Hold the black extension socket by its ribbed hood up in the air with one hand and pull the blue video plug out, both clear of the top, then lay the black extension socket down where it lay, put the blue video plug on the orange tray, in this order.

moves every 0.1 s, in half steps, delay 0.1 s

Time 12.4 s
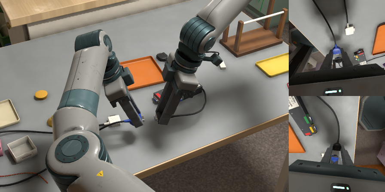C541 R509702457470595494518500402033e593592496 L494701454538592507483500598033e470642364

R502568499 L501556497
R503558497 L500554496
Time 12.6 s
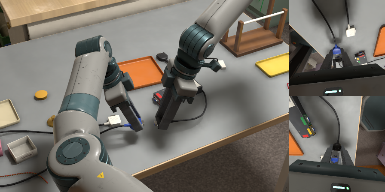C541 R509707457470595494518500402033e590595497 L494705454538592507483500598033e471644364

R501542497 L502546495
R501526497 L503538497
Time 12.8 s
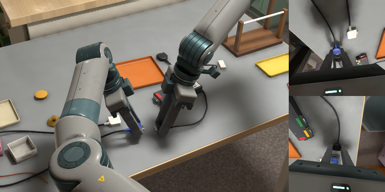C541 R509712457470595494518500402033e588598498 L494710454538592506483500598033e471647364

L501526497
R501504497503500501521 L501518497500500500521
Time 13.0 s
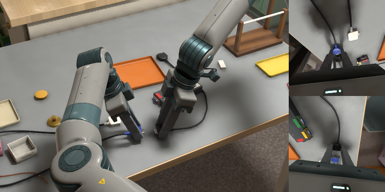C541 R509714457470595494518500402033e587599499 L494713454538592507483500598033e471649364

hold
hold
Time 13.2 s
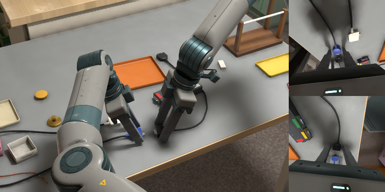C541 R509715457470595495518500402054e586600499 L494714454538592507483500598054e472650364

hold
L501496497
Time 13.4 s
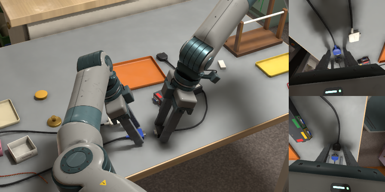C541 R509715457469595495518501402054e586600499 L494715454538592506483500598054e472650364

R501490497 L501482497
R501478497 L501466493
R501458497 L496442476501500502500
